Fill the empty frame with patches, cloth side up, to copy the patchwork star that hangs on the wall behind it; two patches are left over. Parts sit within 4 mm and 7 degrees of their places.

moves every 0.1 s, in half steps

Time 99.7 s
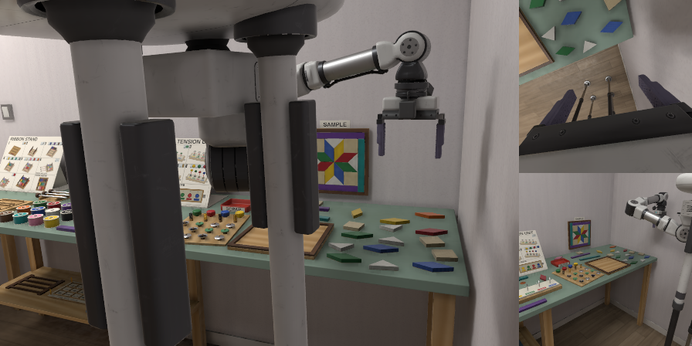C512 R584543478501600501587500450110e505506515

hold
hold
hold
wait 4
B501501500
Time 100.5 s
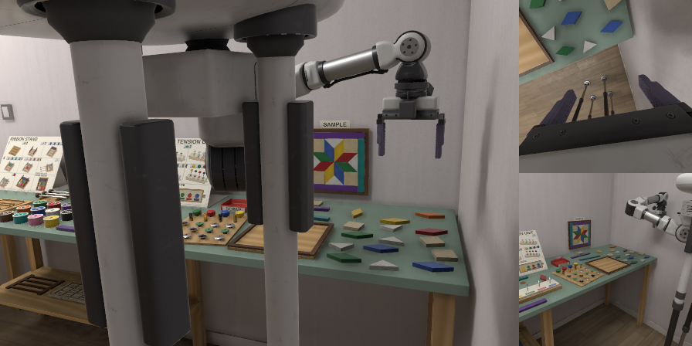C512 R584543478501600501587500450110e505506515

B503505502
B506511503
B510517505
B515523507
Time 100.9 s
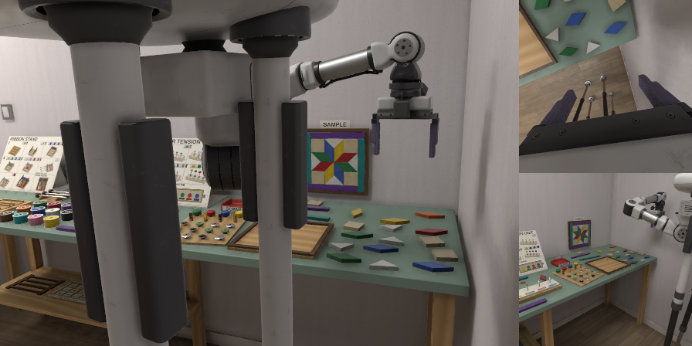C512 R581543482501600501587500451110e501506519

B518529509
B521533511
B523537512
B524540513
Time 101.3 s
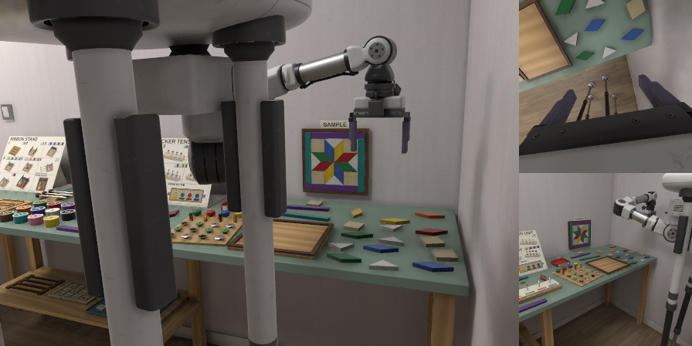C512 R573543497501600501588500453110e490506534

B526543513
B527544513
B527545514
B526544514
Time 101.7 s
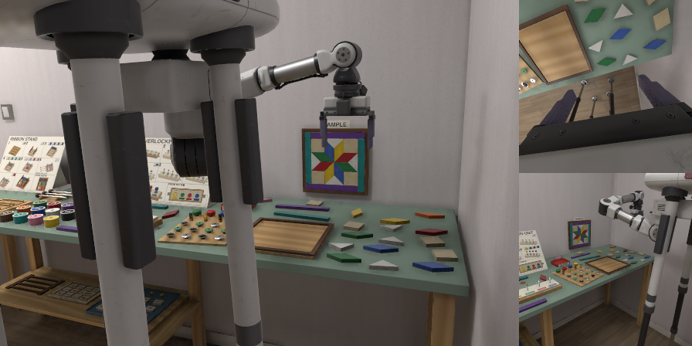C512 R558543519501600501590500456110e474506553

B526543514
B525540512
B523537512
B521534510
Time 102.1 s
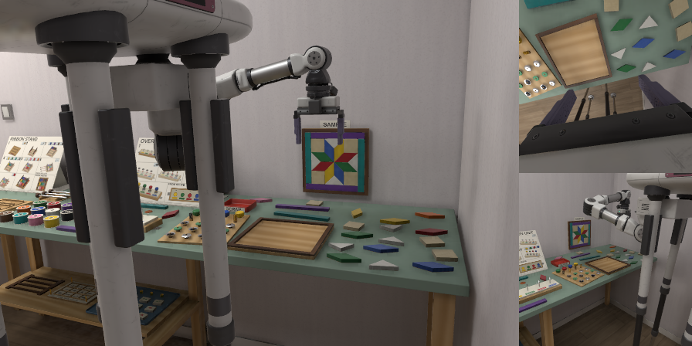C512 R543543540501600500592500460110e458506570

B518529509
B514524507
B511518506
B507512504
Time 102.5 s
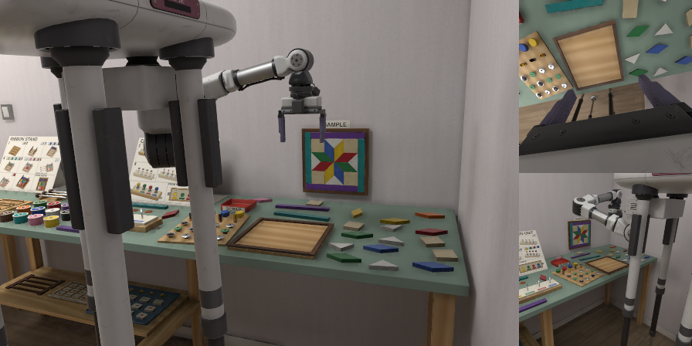C512 R531543555501600500593500462110e447507581

hold
hold
hold
R502508512500492500500 B500500500
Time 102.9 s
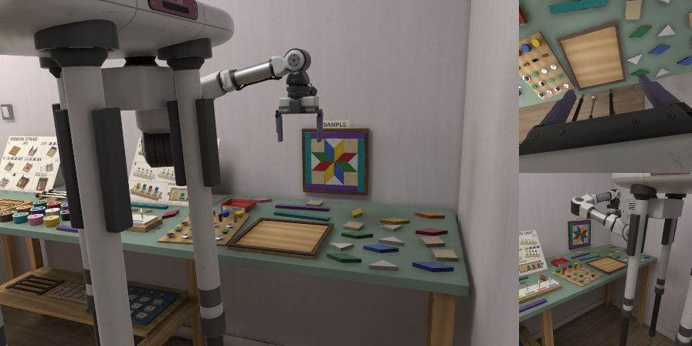C512 R530543556501600501593500462110e446506582

R505518530498482500460
R511532552498468500460
R517542566500456502460
R519548576500450502500
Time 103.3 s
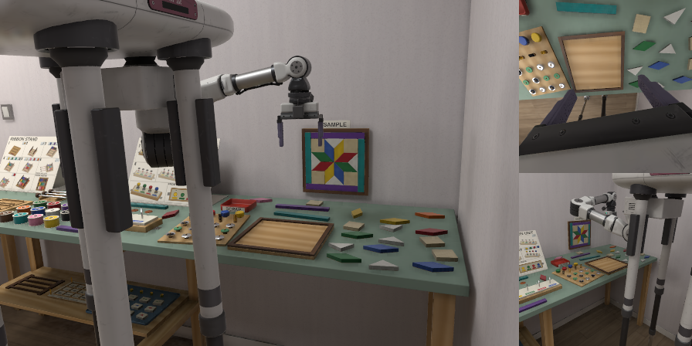C512 R532549566500600500598500482101e445509583

R519548580500448500460
R518550582502448500460
R520550582502448500464
R519548580502448500500
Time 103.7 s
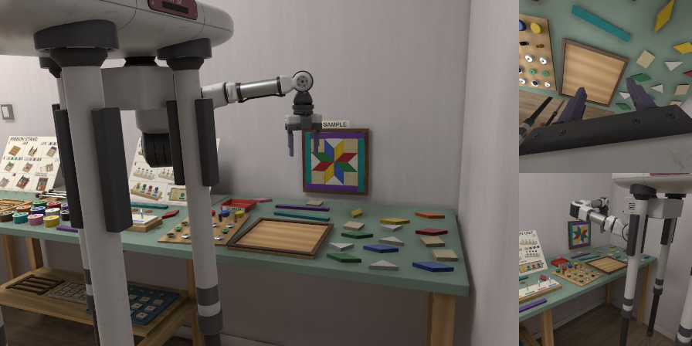C512 R536559582500600500598500519070e447512584

R519548580500448500500
R519550580500448500500
R519550580502448500500
R519550580502448500500
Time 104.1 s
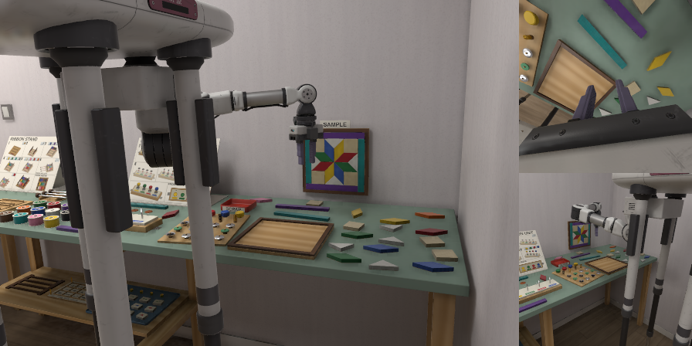C512 R540569599500600499584501554036e451517585

R519550580502448500500
R519552580502448500500
R519552576502448500500
R517558572500450500500
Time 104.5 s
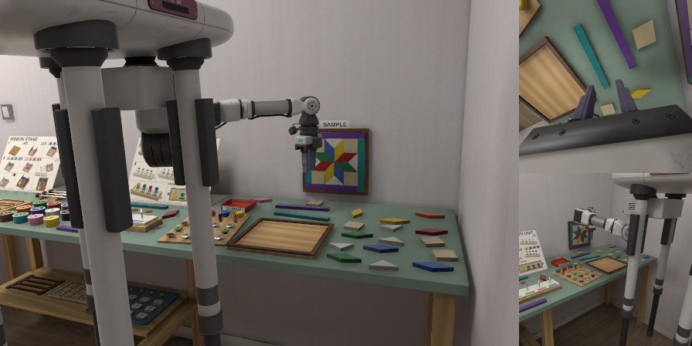C512 R544579615500600500559501581036e459522585

R515564566502452500500
R513568552502466500500
R513566540502482498500
R509566528
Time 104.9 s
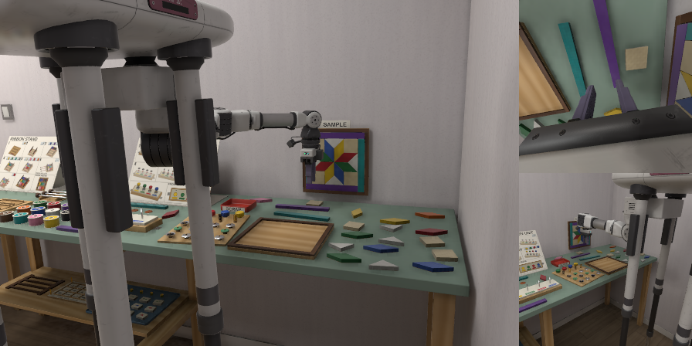C512 R546591626500600500537501593036e467530583

R506566520500498500500
R504554510
R502540504
R500522502
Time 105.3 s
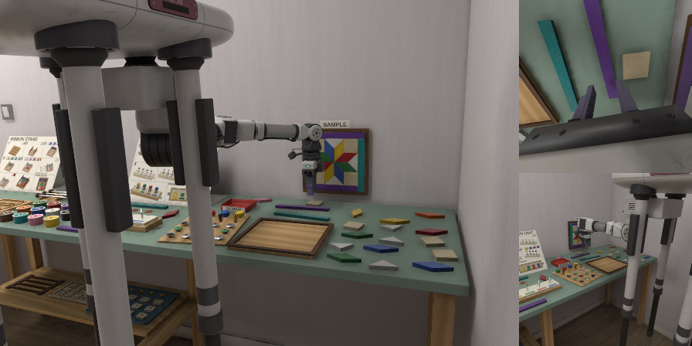C512 R547604629500600499536501593036e471536583

hold
R500500500
hold
hold
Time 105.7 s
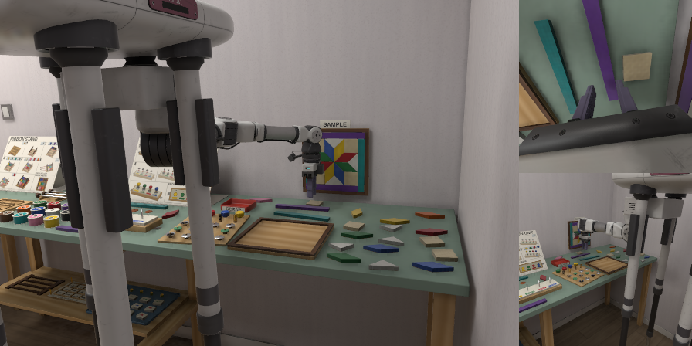C512 R547605630500600500536500593036e471537583

hold
hold
R496518504
R492536510
R492546510
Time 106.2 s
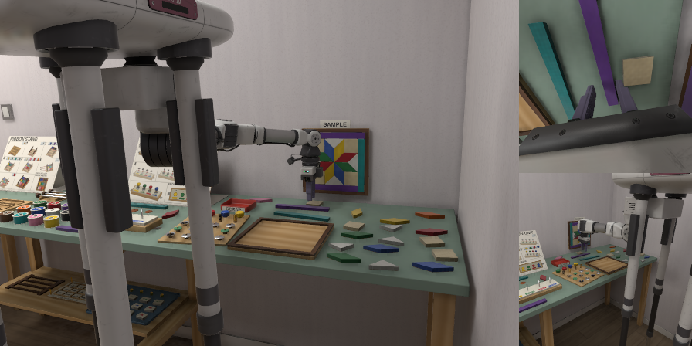C512 R546610631500600500536500593036e471539582

R494544508
R496538504502500500500
R498530502
R500516500
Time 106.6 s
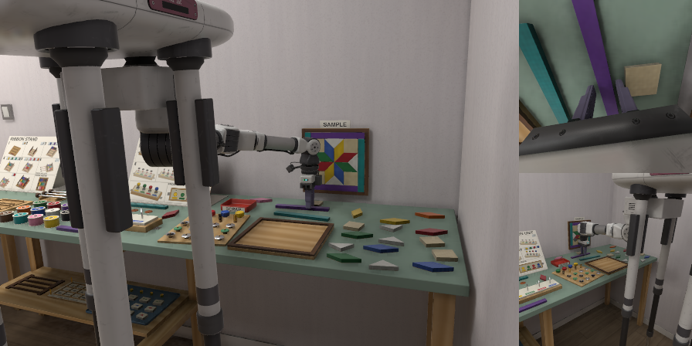C512 R545617632500600500536500593036e472543582

hold
hold
R500500500500500500486
hold
hold
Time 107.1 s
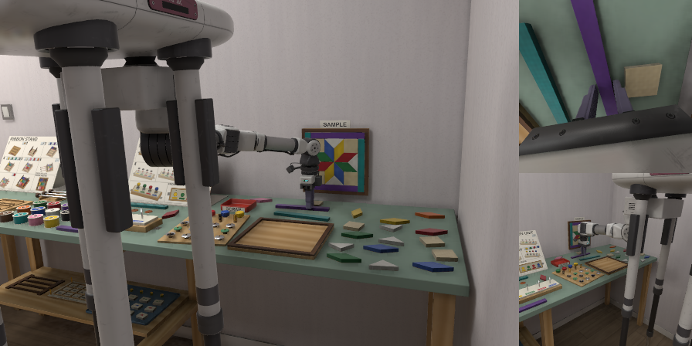C512 R545617632500600500536500593024e472543582

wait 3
R500500500500500500495
hold
R500500500500500500495
hold
hold
R500486500
R500470500
R500440500
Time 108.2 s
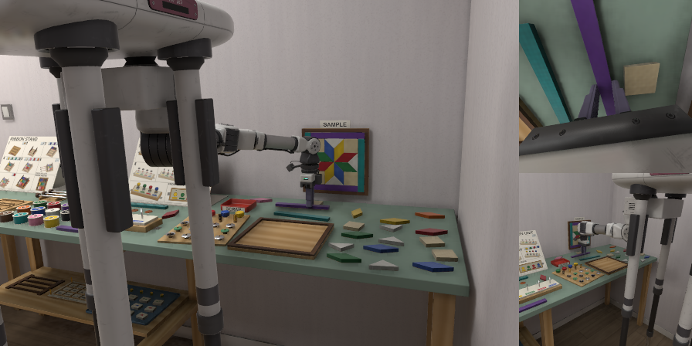C512 R545614632500600500536500593024e471542582

R498422494
R491420468
R487436436
R482460410498502500500
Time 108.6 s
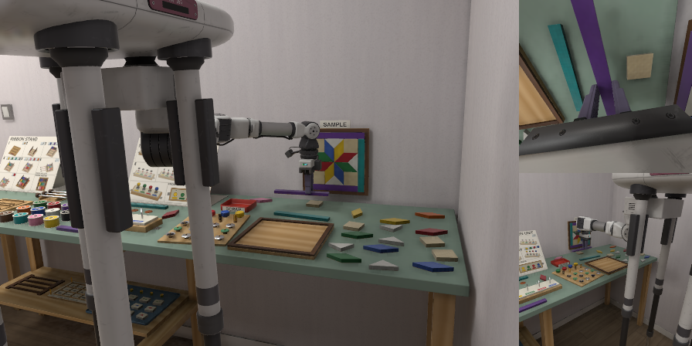C512 R544600625500600501536499593024e464533584

R480480396
R478494390
R478498390
R478500390
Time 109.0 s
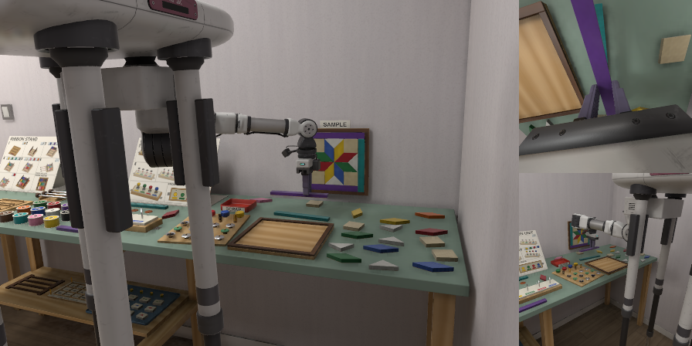C512 R540597607500600501537499593024e452529586

R478502392500502500500
R480506402
R482510418
R489514440498500500500
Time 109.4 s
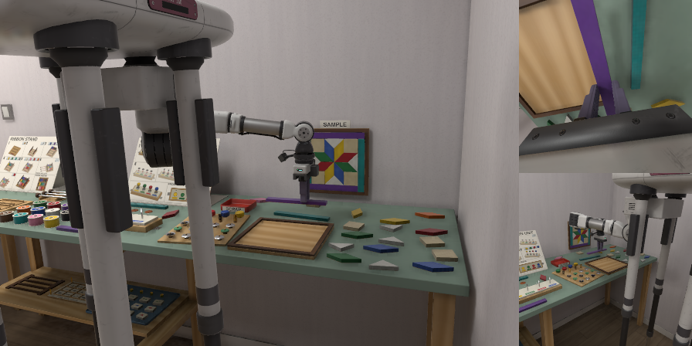C512 R536598584500600501538499593024e447527586

R493514462
R498510482
hold
hold
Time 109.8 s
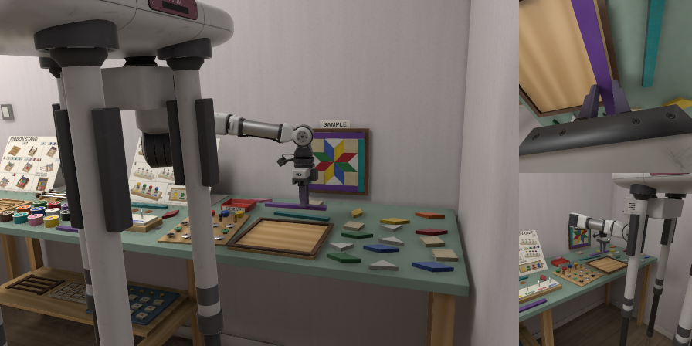C512 R535600579500600500537500593024e446528586

R500500500
R500502500
R500514500e502512500
R500526500e502522502
R502538500
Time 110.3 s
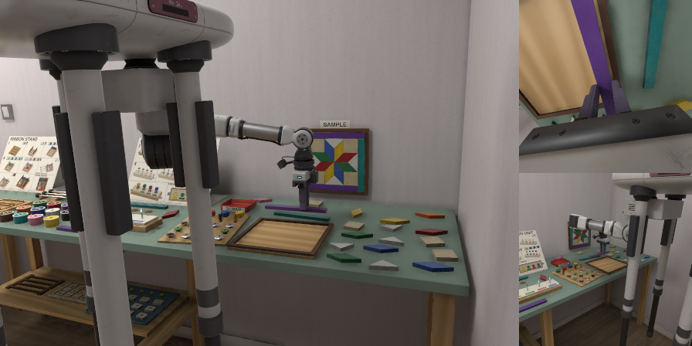C512 R535603579500600500537500593024e446530586

R502540502
R502544500
R502534500
R500530500
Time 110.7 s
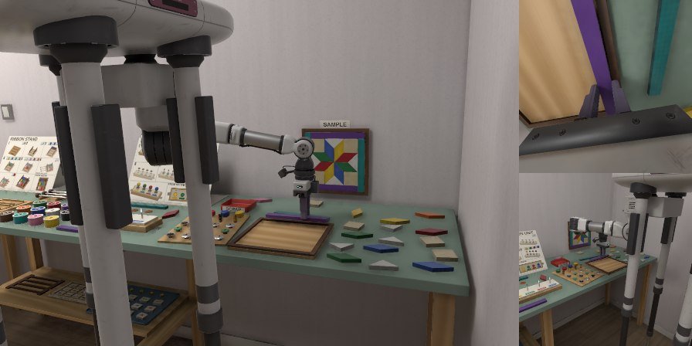C512 R535611580500600500537500593024e448534586

R502524500
R506520500
R508514504500500500510
R506508504500500500506
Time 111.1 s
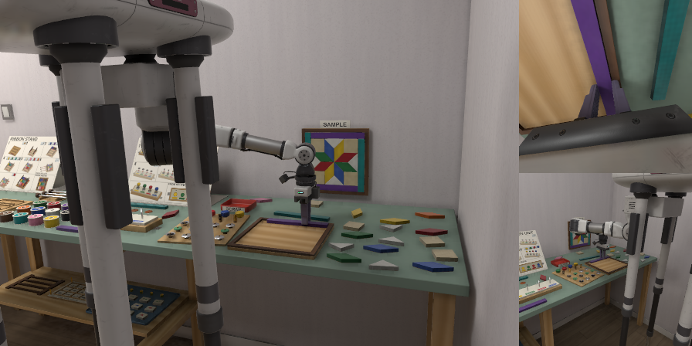C512 R536615580500600500537500593024e449536586

hold
hold
hold
hold
hold
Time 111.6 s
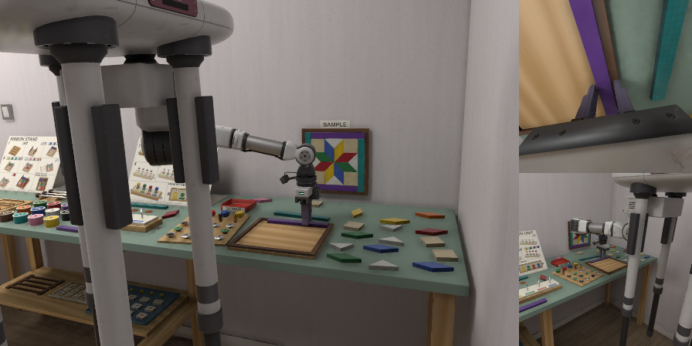C512 R537616580500600500537500593030e449537586

hold
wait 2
R500486500
R496468502500500500506
R484444508
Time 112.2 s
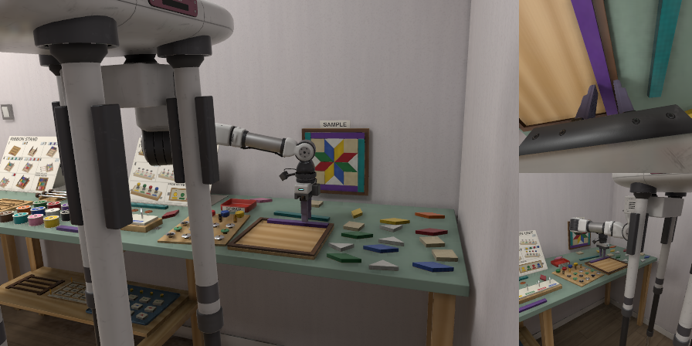C512 R536611580500600500537500593030e449535586

R466432517
R439444535
R415470548
R401490554
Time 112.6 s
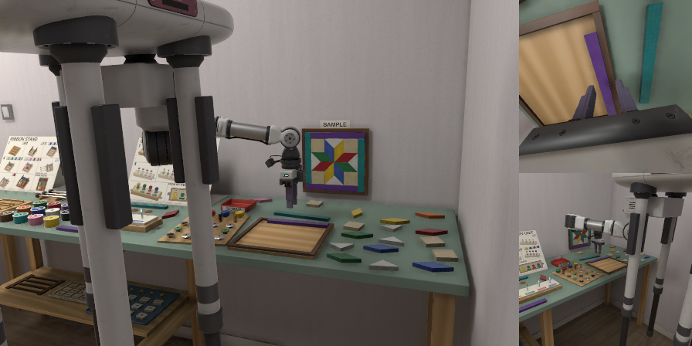C512 R522602588500600500537500593036e436528586

R397496554
R397498554
R397500556
R399502556
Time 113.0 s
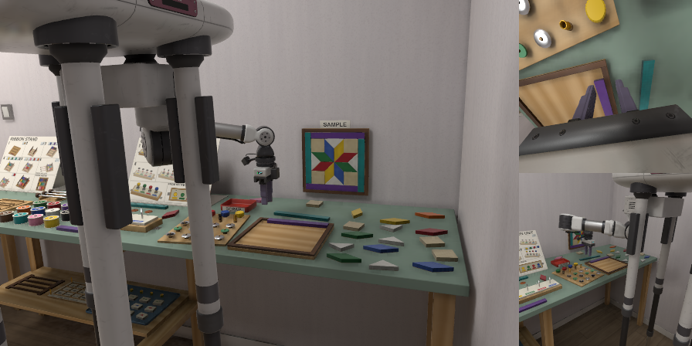C512 R501601599500600500537500593036e416527582

R399502556
R399500556500500500500e423502465
R397500556e427504463
R397500556e437504465
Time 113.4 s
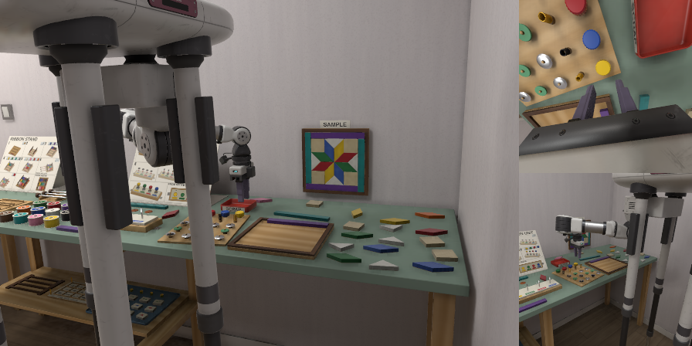C512 R480602610500600500538500593036e401527575

R397500556
R399500556
R399502556
R399500556
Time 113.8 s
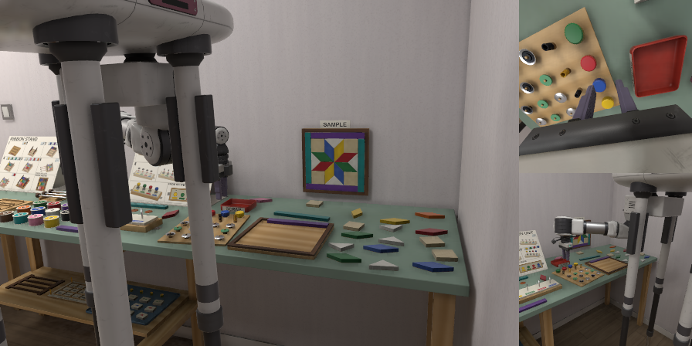C512 R459602622500600500538500593036e390527568

R397500556
R397500556
R399500556
R399502556
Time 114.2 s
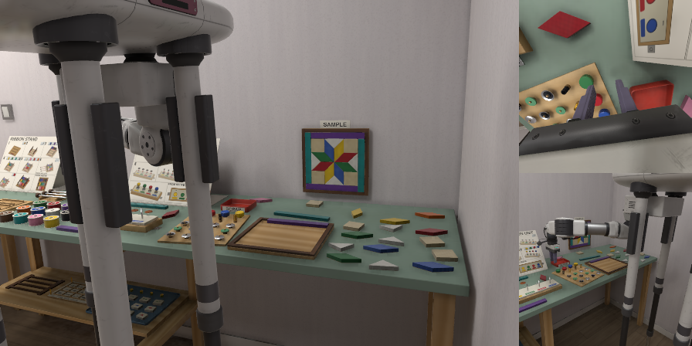C512 R438601633500600500538500593036e384527563

R399502556
R397502554
R399500554
R399500556
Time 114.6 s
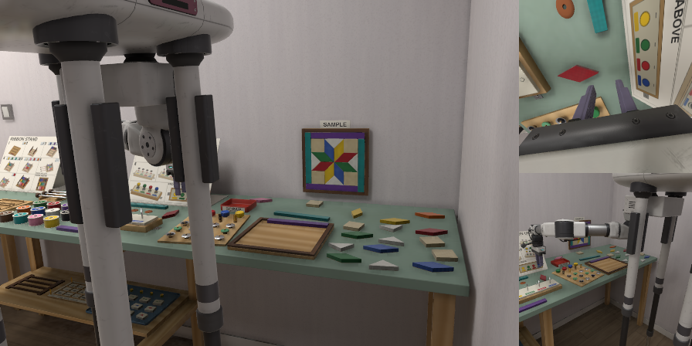C512 R416602644500600500537500593036e382529562

R399500556500500500500
R397502556
R399504556
R409506552
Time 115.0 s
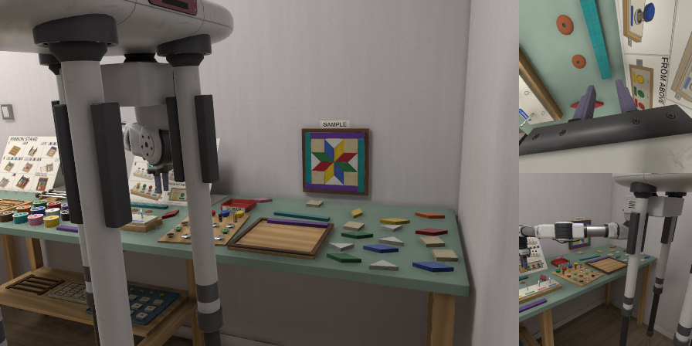C512 R398602654501600500537500593036e387532565

R421508543
R443512531
R462516521
R482512512
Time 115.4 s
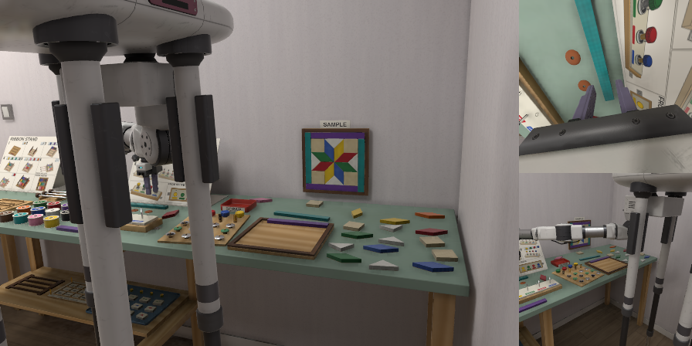C512 R384604661500600500537500593036e395536571

hold
hold
hold
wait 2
R500500502
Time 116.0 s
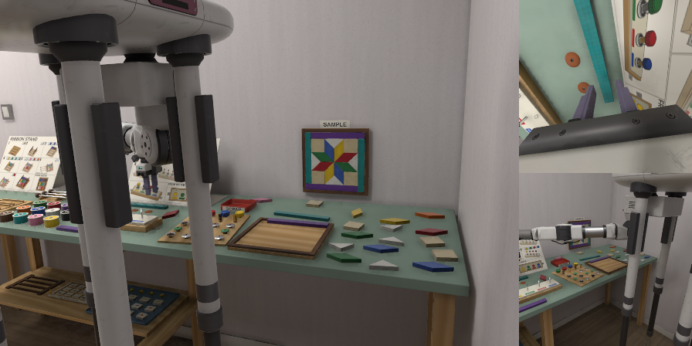C512 R384604661500600500537500593036e396536572

hold
hold
hold
R498520496e494518496
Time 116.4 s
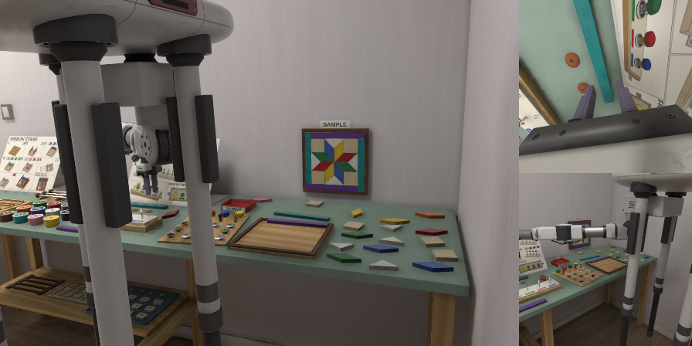C512 R384605661500600500537500593036e396537572

R496540492
R494552492500498500500
R496544494
R498540496
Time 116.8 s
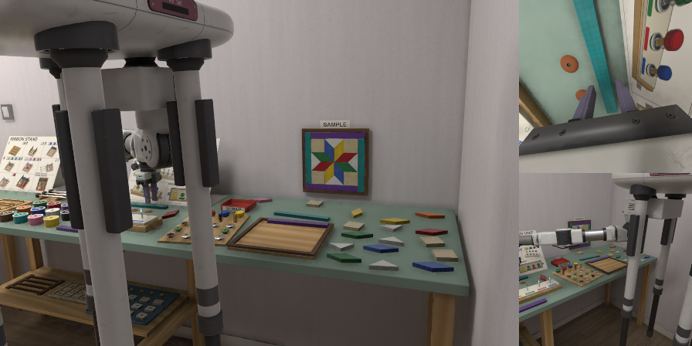C512 R383613660500600500537500593036e395542571

R500530498
R500516500
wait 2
R500500500500500500486
hold
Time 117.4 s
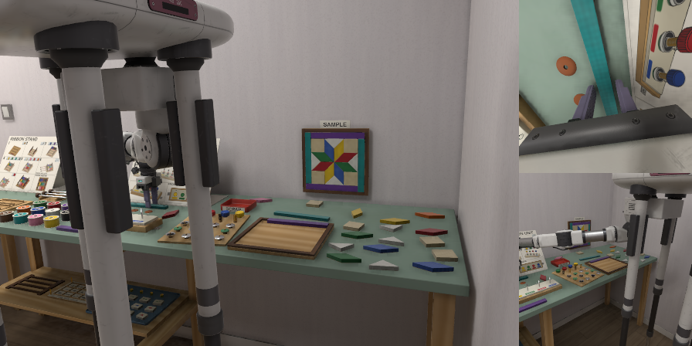C512 R383617660500600500537500593036e396544571

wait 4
R500500500500500500495
hold
hold
hold
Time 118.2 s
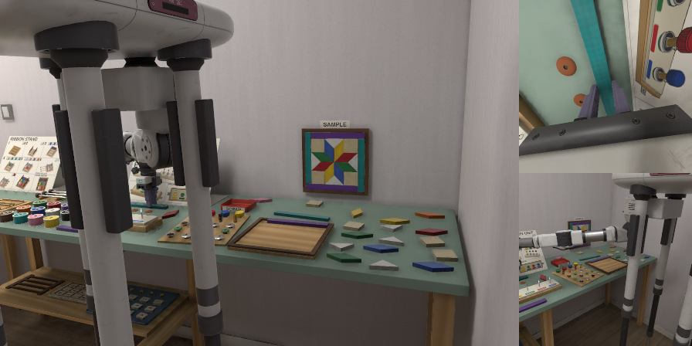C512 R383617660500600500537500593024e396544571

R500486500
R500468500500502500500
R502438498500510500500
R510418492500520500500
